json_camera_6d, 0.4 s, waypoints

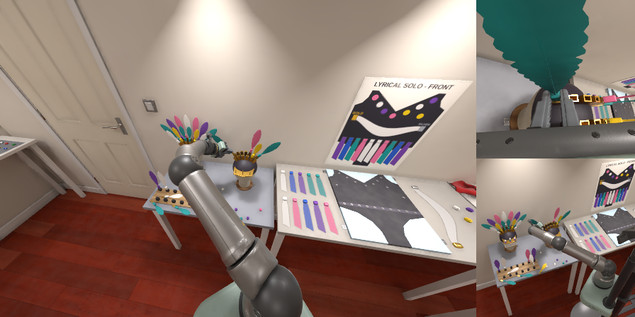R -52 -44 996, 64 7 77, 70 -47 -54, 12. Base. Head -27 40. Camera 876, 0 -77 -64
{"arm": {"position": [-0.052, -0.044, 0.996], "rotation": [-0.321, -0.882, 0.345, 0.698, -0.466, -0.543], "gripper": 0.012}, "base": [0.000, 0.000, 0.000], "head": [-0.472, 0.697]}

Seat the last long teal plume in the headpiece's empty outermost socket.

{"arm": {"position": [-0.048, -0.040, 0.998], "rotation": [-0.318, -0.881, 0.350, 0.699, -0.467, -0.542], "gripper": 0.000}, "base": [0.000, 0.000, 0.000], "head": [-0.472, 0.697]}
